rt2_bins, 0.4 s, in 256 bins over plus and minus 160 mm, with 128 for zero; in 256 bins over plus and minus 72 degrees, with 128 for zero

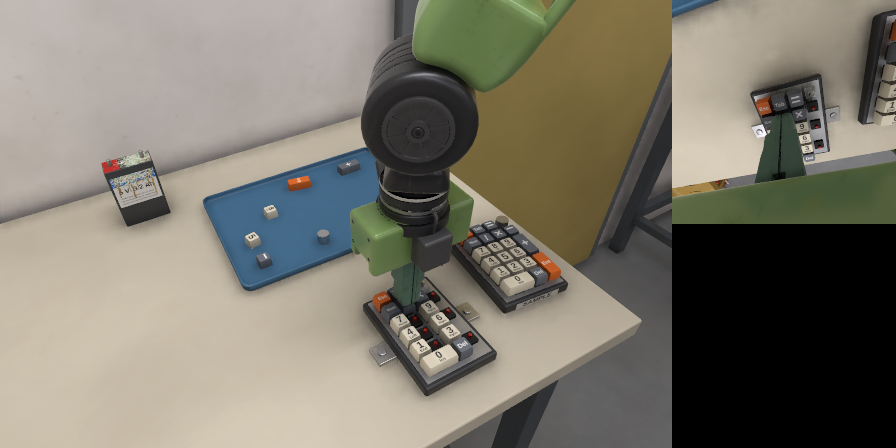R 699 78 34, 0 0 -100, -73 -68 0, 0. Base. Camera 655 434 452, 24 -72 -65, -96 -28 -5

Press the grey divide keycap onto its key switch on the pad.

0 128 128 122 128 128 128 255 128 128 128
